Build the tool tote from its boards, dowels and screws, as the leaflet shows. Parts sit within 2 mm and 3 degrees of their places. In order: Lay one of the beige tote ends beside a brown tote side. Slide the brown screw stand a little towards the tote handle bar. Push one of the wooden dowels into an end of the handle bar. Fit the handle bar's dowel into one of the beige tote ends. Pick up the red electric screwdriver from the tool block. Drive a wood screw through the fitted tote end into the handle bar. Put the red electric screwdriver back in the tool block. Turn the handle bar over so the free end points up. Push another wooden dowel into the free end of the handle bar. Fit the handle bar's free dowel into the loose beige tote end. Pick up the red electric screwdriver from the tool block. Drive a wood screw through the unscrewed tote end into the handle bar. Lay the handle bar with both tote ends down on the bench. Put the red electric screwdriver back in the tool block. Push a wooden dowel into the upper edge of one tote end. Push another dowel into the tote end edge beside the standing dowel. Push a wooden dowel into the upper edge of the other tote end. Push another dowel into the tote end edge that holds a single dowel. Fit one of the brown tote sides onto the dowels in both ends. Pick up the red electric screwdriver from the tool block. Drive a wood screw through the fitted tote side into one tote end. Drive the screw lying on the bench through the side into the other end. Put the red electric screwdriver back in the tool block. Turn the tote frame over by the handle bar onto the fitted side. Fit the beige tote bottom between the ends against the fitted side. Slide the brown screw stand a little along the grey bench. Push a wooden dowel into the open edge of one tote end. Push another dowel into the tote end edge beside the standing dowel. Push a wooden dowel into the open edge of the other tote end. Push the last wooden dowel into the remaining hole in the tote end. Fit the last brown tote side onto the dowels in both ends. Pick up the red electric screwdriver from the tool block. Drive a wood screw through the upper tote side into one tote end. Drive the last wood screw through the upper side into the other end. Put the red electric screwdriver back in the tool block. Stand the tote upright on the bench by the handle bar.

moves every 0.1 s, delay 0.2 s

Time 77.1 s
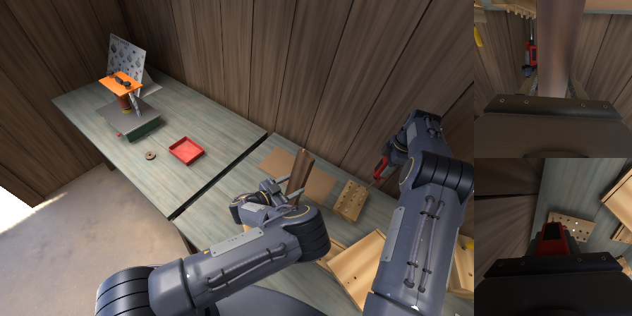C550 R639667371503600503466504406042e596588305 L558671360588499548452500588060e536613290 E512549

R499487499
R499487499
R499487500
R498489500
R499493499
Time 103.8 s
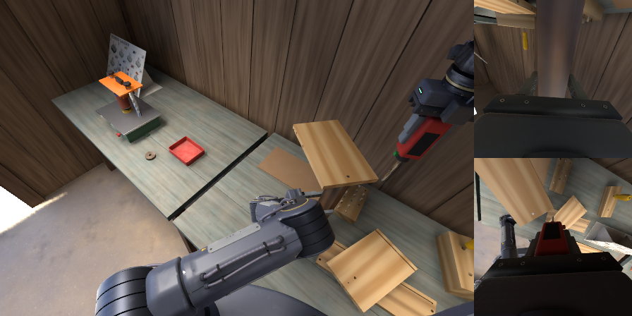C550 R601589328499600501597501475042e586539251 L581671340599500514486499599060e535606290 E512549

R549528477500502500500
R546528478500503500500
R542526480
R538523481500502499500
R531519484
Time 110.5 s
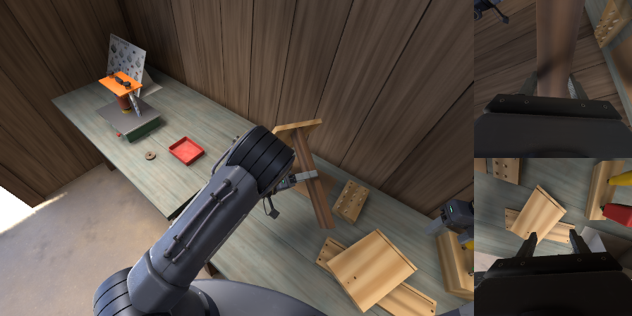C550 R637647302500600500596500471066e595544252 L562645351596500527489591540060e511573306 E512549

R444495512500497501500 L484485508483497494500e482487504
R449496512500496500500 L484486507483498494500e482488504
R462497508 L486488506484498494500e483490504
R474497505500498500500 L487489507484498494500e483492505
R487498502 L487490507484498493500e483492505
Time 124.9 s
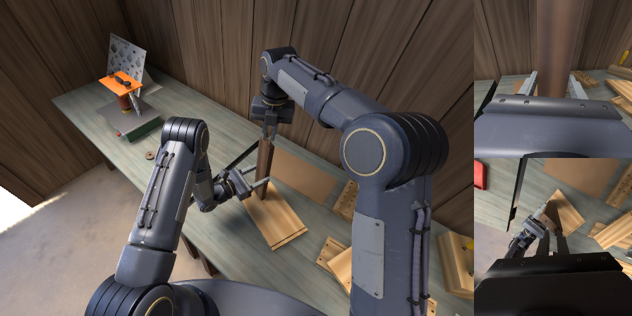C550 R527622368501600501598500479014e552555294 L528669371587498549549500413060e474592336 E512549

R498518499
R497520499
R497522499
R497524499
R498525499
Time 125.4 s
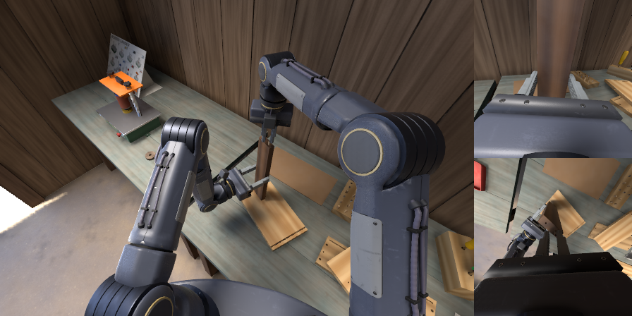C550 R527625368501600501598499479014e552556295 L528669372587498549549500413060e474592337 E512549

R498524499
hold
hold
R497511499
R498499499
R499485498
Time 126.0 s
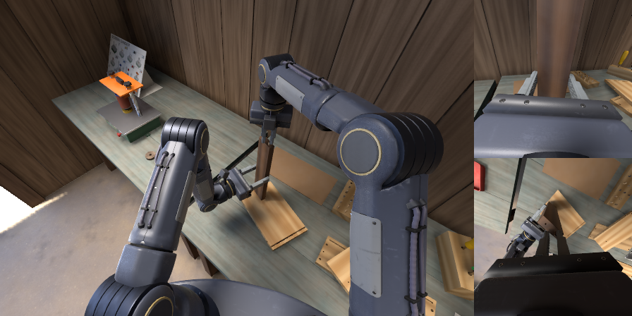C550 R527626368502600501598499479014e552556295 L528669372587498549549500413060e474592337 E512549

R504474495500500501507
R520478488501501501500
R537493481500502500514
R550504475500502500500
R555508472500502500516
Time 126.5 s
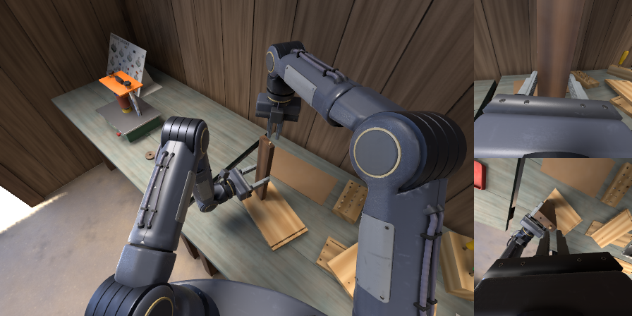C550 R535618364501600500598499478017e557551289 L528669371587499549549500413060e474591336 E512549

R557509470500502500500
R557510471500502500505
R557511471500502500500
R557510471500502500505
R558510471
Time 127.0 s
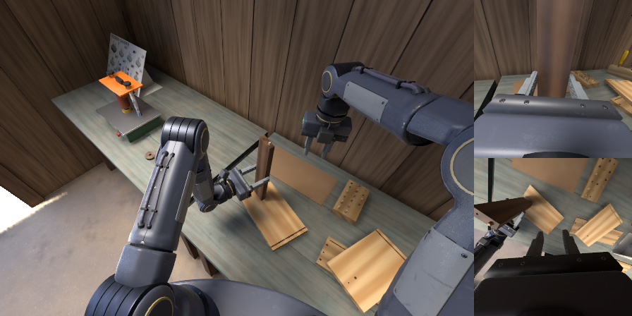C550 R565624349500600501597500475038e573543274 L528669371587499549549500413060e474591336 E512549

R557510471499501500506
R557511471
R557510471500502499505
R555510472
R553510472500502500503
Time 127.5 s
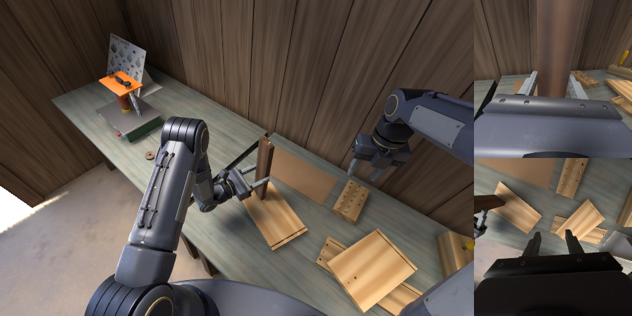C550 R595630334500600500596500472054e584541262 L528669371587499549549500413060e474592336 E512549

R545508477
R538506480500501500505
R538506481500501499500
R544508477500502499503
R551510474
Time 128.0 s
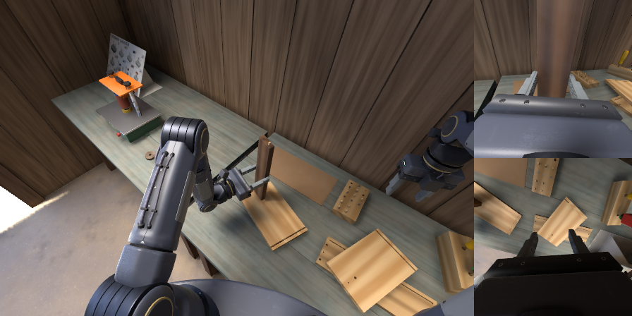C550 R620634322500600500595500470062e590542257 L528669371587499549549500413060e474592336 E512549

R554510472500501500500
R557510471500502500500
R556510471
R557510471500502499500
R556509472500502499500
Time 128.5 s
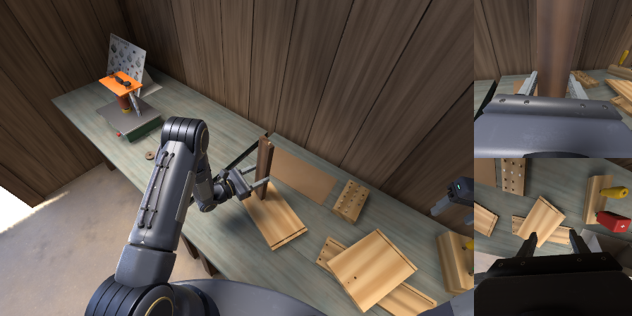C550 R649640308500600500595500467065e598547258 L528669371587499549549500413060e473592336 E512549

R557510471500502499500
R556510471500502499500
R549509475500502500500
R543509478
R526512486500501499500
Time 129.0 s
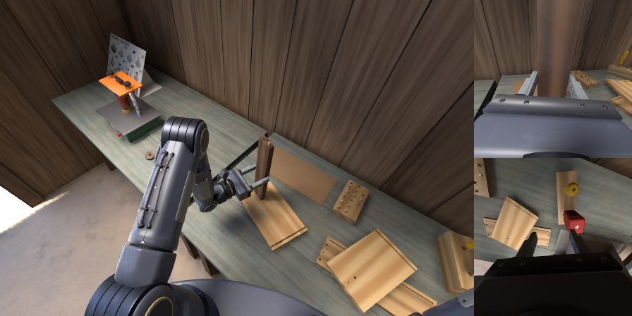C550 R679645293500600500593500464065e612559262 L527669371587499549549500413060e473591336 E512549

R510513494
R502509499
hold
hold
R498499499
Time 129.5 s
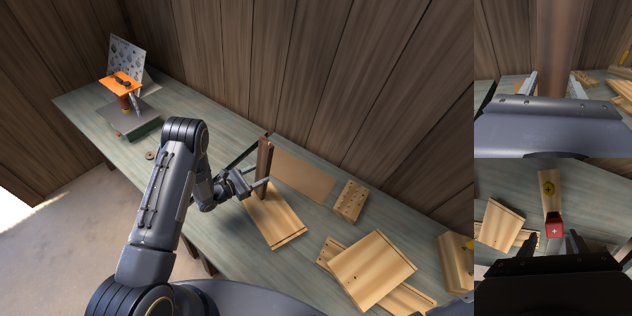C550 R686651290500600500593500463065e618565262 L527669371587499549549500413060e473592336 E512549

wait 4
R498498500
hold
hold
hold
R499510499501501500500
R499523499501501501500
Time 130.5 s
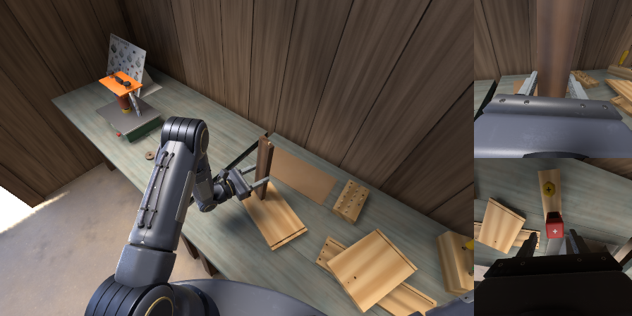C550 R686651290500600500593500463065e617564262 L527669371587499549549500413060e473592336 E512549

R499534499501502501500
R500538499501502501500
R499537498501502501500
R500530499
R499523500501501500500
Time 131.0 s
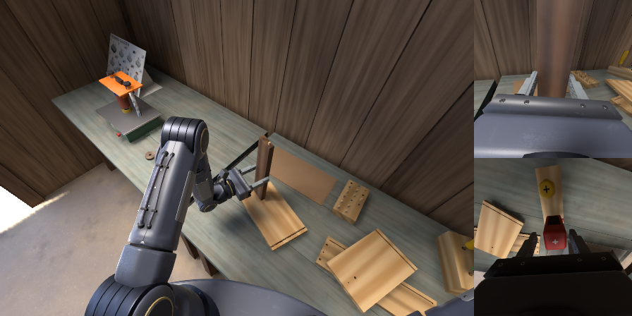C550 R686666290498600501592502461065e622572264 L527669371587499549549500413060e473591336 E512549

R499516500
R498508499500500500500
hold
R499499499
R499499499500500500460
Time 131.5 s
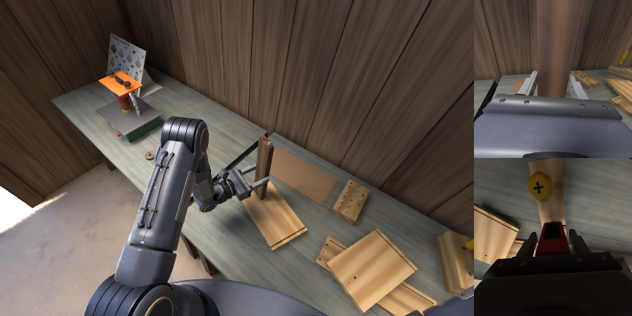C550 R686676290498600502591503460065e625576265 L527669371587499549549500413060e473592336 E512549

R499499500500500500460
R499499500500500500460
hold
R499499499500500500460
R499498499500500500460
R498498499500500500490
R498498499500500500490
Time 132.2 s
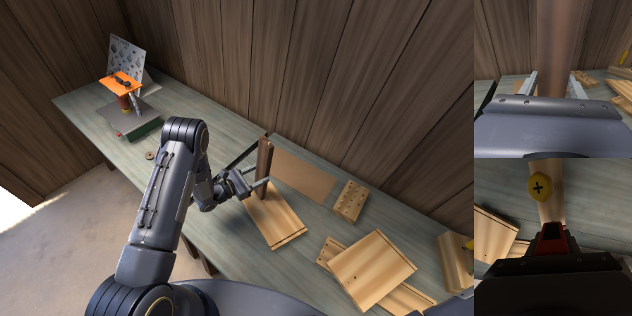C550 R686676290498600502591503460042e625576265 L527669371587499549549500413060e473592336 E512549

R498498499500500500490
hold
hold
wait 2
L499501499
hold
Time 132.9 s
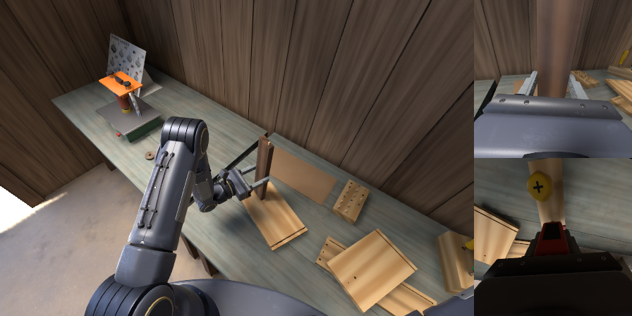C550 R686676290498600502591502460042e624576265 L527669371587499549549500413060e473592336 E512549

hold
R499487500
R499475499
R499467499
R499464499
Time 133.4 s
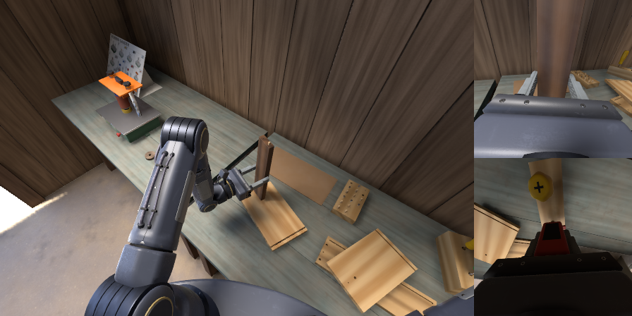C550 R686671290498600501591502460042e623574265 L527669371587499549549500413060e473592336 E512549

R500464499
R500465500
R497468504
R493470509
R487477517501500499500
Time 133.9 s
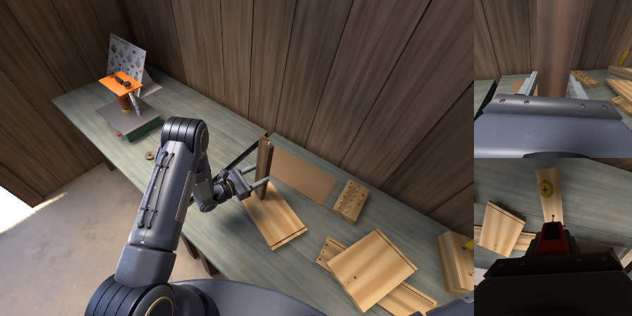C550 R686654290498600502591503460042e619566262 L527669371587499549549500413060e473592336 E512549

R482482527
R474487538
R469488547
R467490551501500499500
R465493552
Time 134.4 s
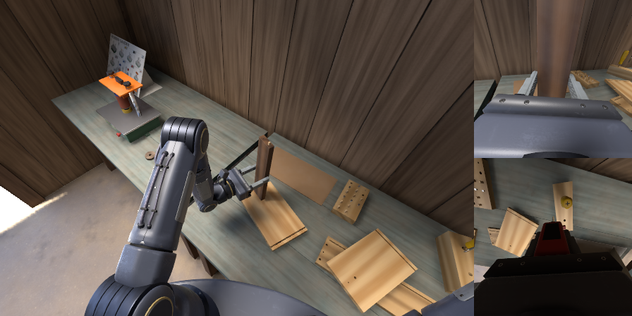C550 R676645307499600502591502460042e612561267 L527669371587499549549500413060e473592336 E512549

R465496552
R467499550
R472500542501500499500
R476501534
R478501532
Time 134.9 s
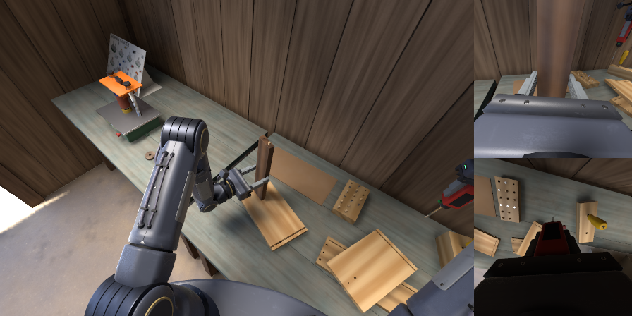C550 R659644333500600503591501460042e606562278 L528669371587499549549500413060e473591336 E512549

R476503536
R471506543501500499500
R467509549
R466512551501500499500
R467514550
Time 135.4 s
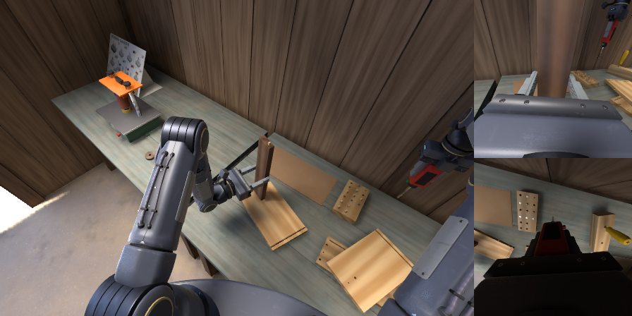C550 R646648354501600504591500459042e601569290 L528669371587499549549500413060e473591336 E512549

R471517543501500499500
R476518535502500499500
R486518520
R494515507
R499509500
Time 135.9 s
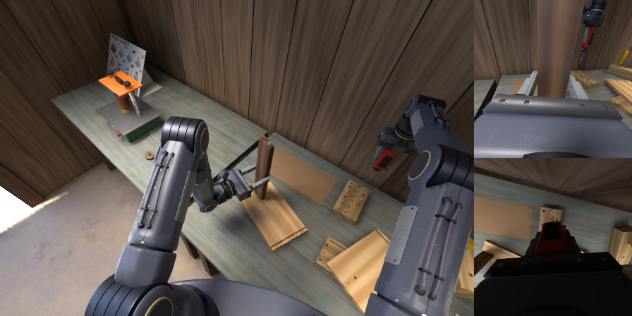C550 R633657375503600506591500459042e595583303 L528669371587499549549500413060e474591336 E512549

hold
hold
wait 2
R499504499
R499510498
R500512498
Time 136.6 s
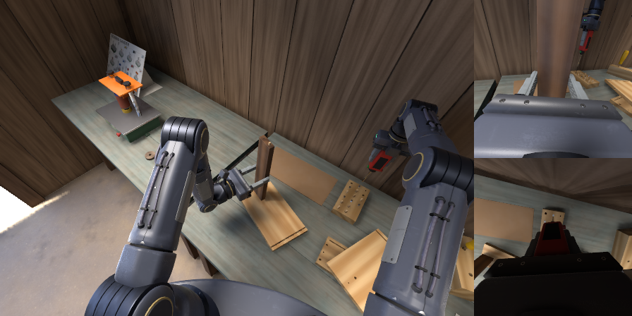C550 R633660376502600506591500459042e595585304 L528669371587499549549500413060e473591336 E512549

R500509498
R499505499
hold
hold
hold
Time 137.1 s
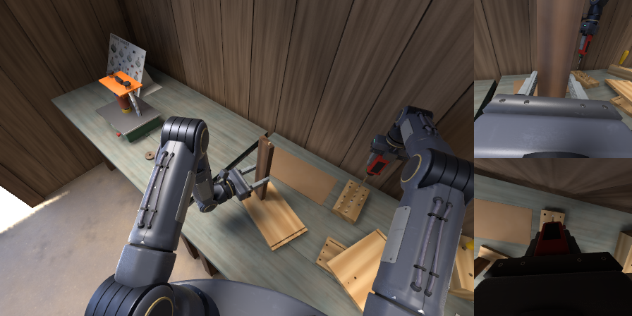C550 R633666375502600506591500459042e596587304 L528669371587499549549500413060e473591336 E512549

R499499499
R499502499
R499504499
R499503499500501500500
R499501499500506500500
R499499499500513500500
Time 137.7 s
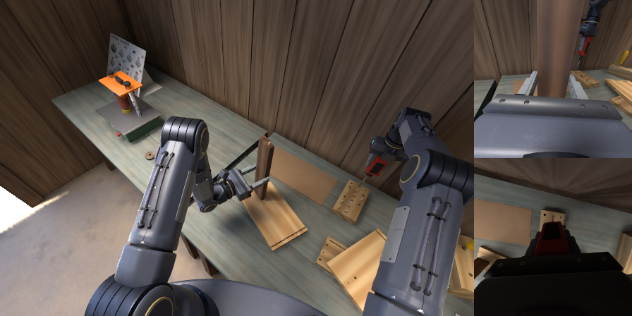C550 R633667376502600506591500459042e596588305 L528669371587499549549500413060e473591336 E512549

R499499499500521501500
R499499499501528502500
R499499498501535502500
R498499498501540502500
R498499499501542502500
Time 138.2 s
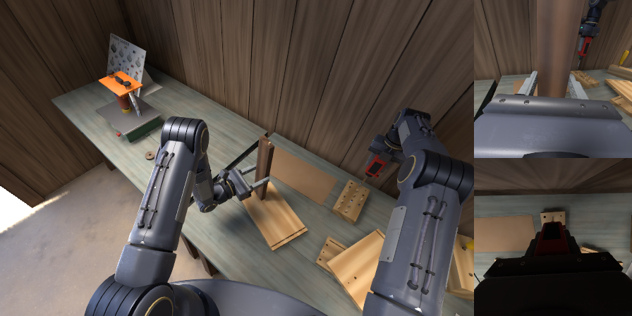C550 R633668376502600506571502430042e595588305 L528669371587499549549500413060e473592336 E512549

R499499499501542502500
R499499499501541502500
R499499499501540502500
R499499499501535501500
R499499499501528501500
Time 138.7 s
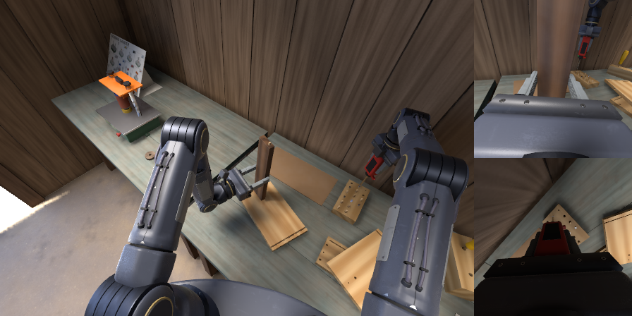C550 R633668376503600505503505400042e592588307 L528669371587499549549500413060e473591336 E512549

R499499499501520501500
R500499499500513501500e496505503
hold
R499499499500502500500
R499497498
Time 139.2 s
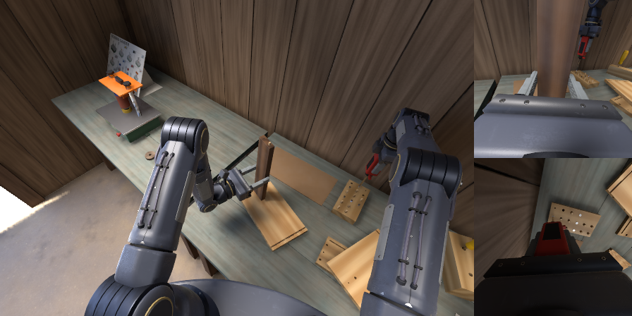C550 R633668376503600505463506407042e591589308 L528669371587499549549500413060e474592336 E512549

R499495498
R499494499
R499492499
R499490499
R499488499
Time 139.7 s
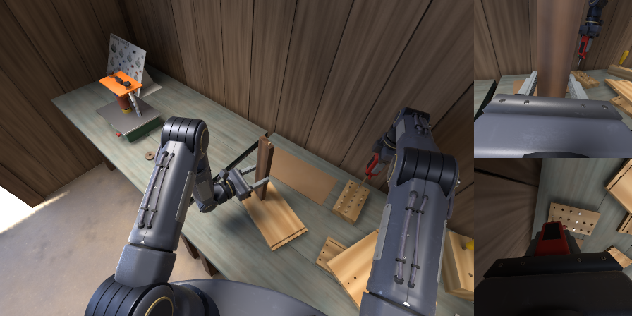C550 R633667375503600505463506407042e590588308 L528669371587499549549500413060e473592336 E512549

R499487499
R500488499
R500488499
R499489499
hold
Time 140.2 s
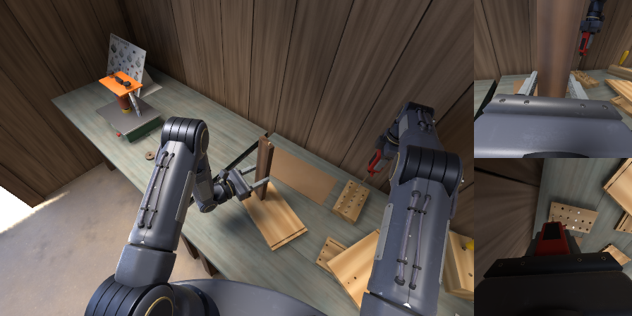C550 R633662375503600505463506407042e590586307 L528669371587499549549500413060e473592336 E512549

R499496499
hold
hold
hold
R499487498 L499489499
R499476497500499500500 L500477498500500501500
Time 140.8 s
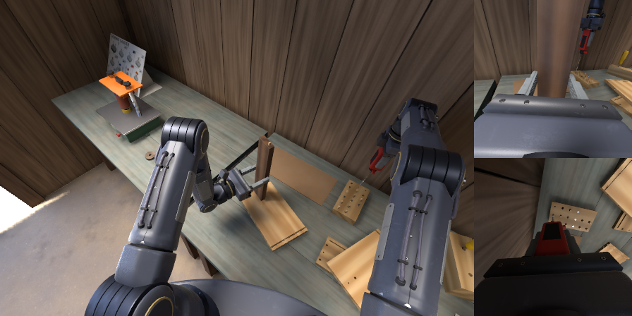C550 R633660376503600505463506407042e590585307 L528669371587499549549500413060e473592336 E512549

R501472493500494499500 L503464496505502502500
R503478486500489499500 L507459493510504503500
R505485482499486500500 L511455491517507506500e508466481
R507489479499484500500 L515453488522510508500
R508491476499484500500 L518457486524510508500
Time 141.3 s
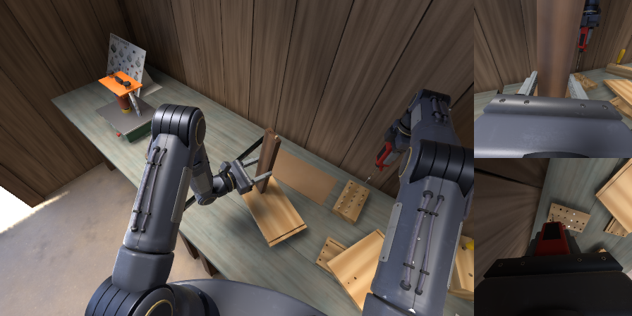C550 R634650371503600505476506403042e591577302 L530652368590500543543517411060e475575328 E512549

R508491474499483499500 L519461485525510507500
R509490473499483499500 L519468483526511506500
R510489471499483500500 L520474483526511505500
R512487465499481500500 L521478482527511504500
R514486460499478500500 L522483481526511504500e516494488
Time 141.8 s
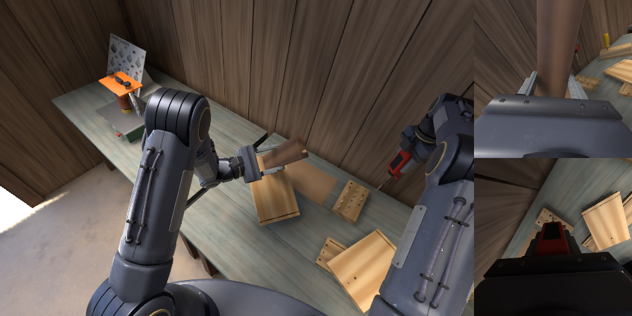C550 R639646358502600504507504400042e593567294 L541635360597498525520562424060e479562318 E512549

R515485457499477500500 L522488480526510503500
R515485458498477500500 L523492480527510502500
R514486462498478499500 L523495481527510501500
R510488469499481500500 L521499481525510501500
R510488468499481500500 L519500483523509499500
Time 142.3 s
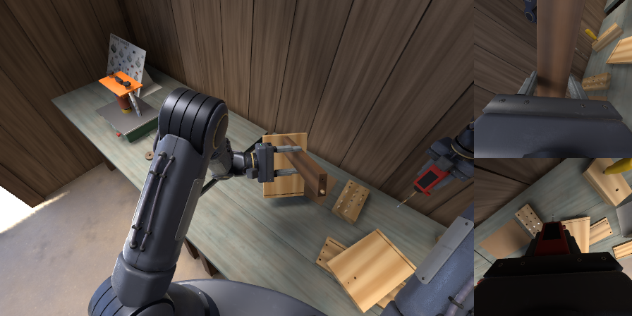C550 R648639337501600503546502411042e597556279 L553629351600497504504592461060e487561313 E512549

R512487465499480500500 L517502484521508499500
R512487466499481500500 L516503485520507498500e518508496
R510488469499482500500 L515504485520507498500
R509490472499483500500 L514504486520507497500
R508490475499483500500 L512504488520507497500
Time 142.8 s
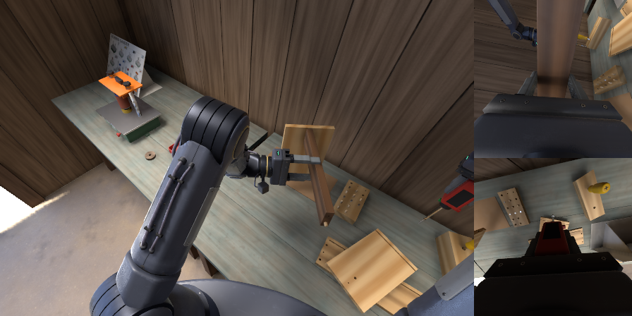C550 R654633321500600501574501432042e599551268 L563631343599497488502600498060e496565311 E512549

R507490476499483500500 L513506487521507496500
R507490477500483500500 L516507485523508495500
R506493482500486500500 L518509483524508494500
R504494487499489500500 L519511482525509493500
R501496493499494500500 L520512482525510491500
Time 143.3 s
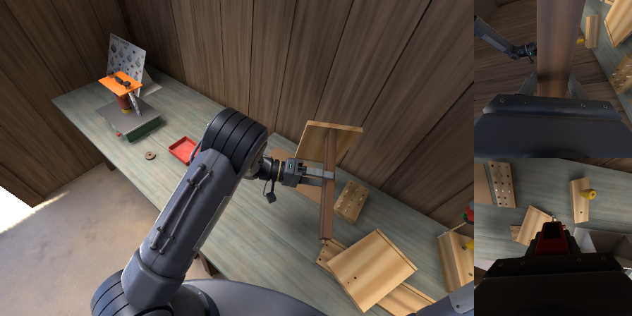C550 R659630309500600501591500458042e600549260 L572636336596498472512593535060e504571311 E512549

R499497497500498500500 L520512482526510490500e522521496
L520512482526510489500
L520511481526510488500
L518510482524510487500
L516509484524509486500
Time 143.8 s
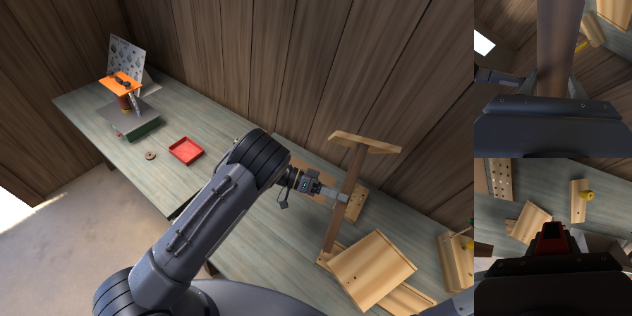C550 R659629307500600500593500463042e600549259 L583643326588499453537564568060e514581309 E512549

L516508485524509485500
L515506485523510484500
L512504486521510484500
L510501489518508485500
L507499492513506488500
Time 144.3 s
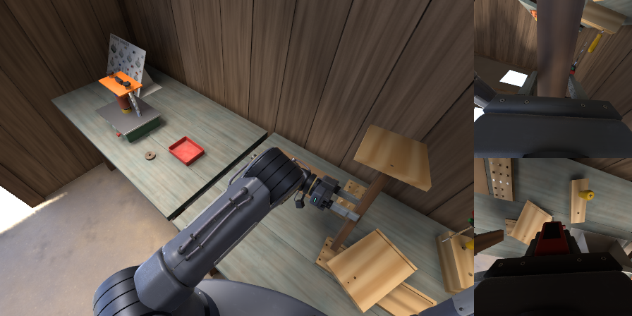C550 R659629307500600500593500463042e600548259 L592648318577500437562519576060e520591307 E512549

L504499494509504492500
hold
L499498499501500498500
hold
L499498499
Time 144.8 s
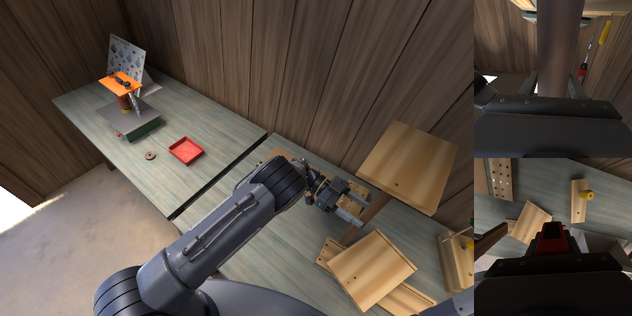C550 R659629307500600500593500463042e600548260 L594648316573501432568501573060e522594307 E512549

hold
L499498499501500498500 B500502497
B500507485
B500514468
B500521453
L498497498 B499527441
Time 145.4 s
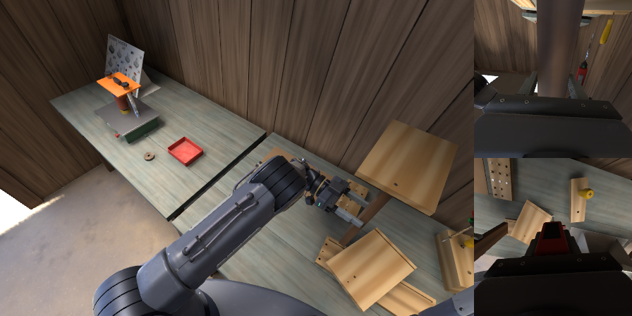C550 R659630307500600500593500463042e599548258 L594649316573500432568500573060e522595306 E512549

B499530436
B500531434
B501528439
B500523448
R500499499 B500517462
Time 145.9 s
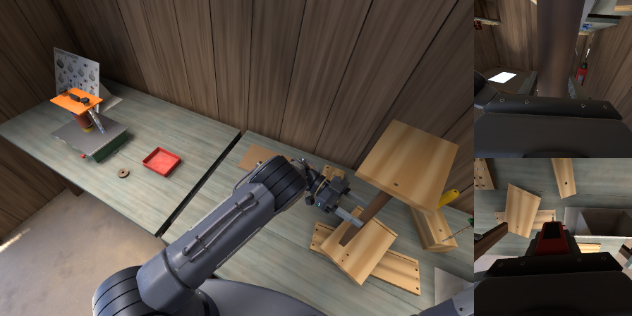C550 R659629307500600500593500463042e600549258 L595648316573500431569500573060e523594307 E512549

B500509480
hold
hold
hold
hold
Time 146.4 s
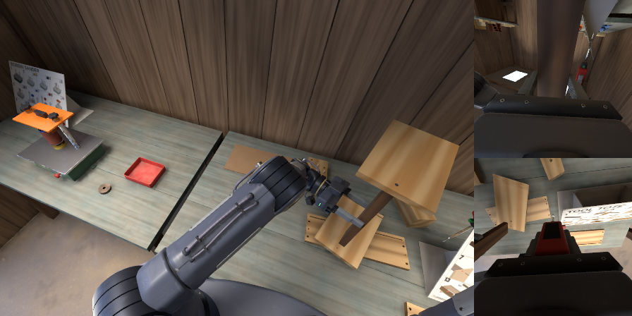C550 R659630307500600500593500463042e600549260 L595648316573500432568500573060e522595307 E512549

L498498499
hold
hold
hold
L498506497501500499500
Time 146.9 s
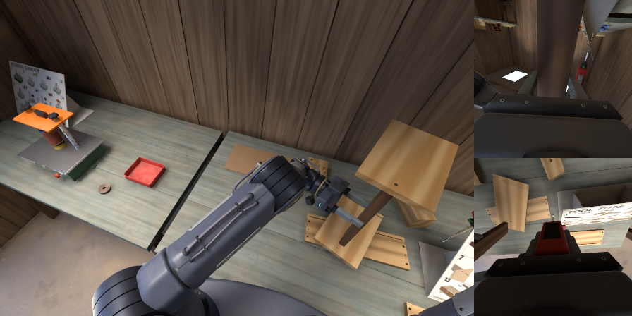C550 R659629307500600500593500463042e600548259 L595649316573500432568500573060e522595307 E512549

L497514496502499499500
L498516497
L498512499
L498506499
hold
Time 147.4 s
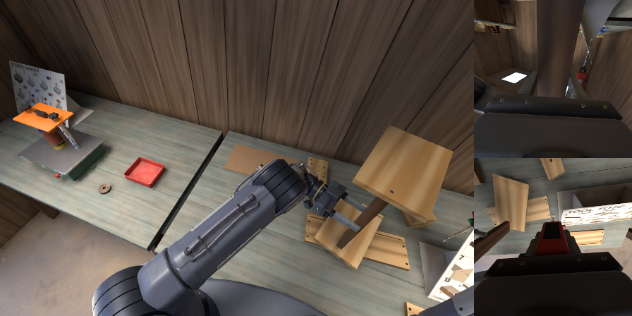C550 R659629307500600500593500463042e600549259 L594655315574501432568499574060e523598307 E512549

L499498499
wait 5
L498498499
hold
hold
hold
L499503499500501499500
L499507499
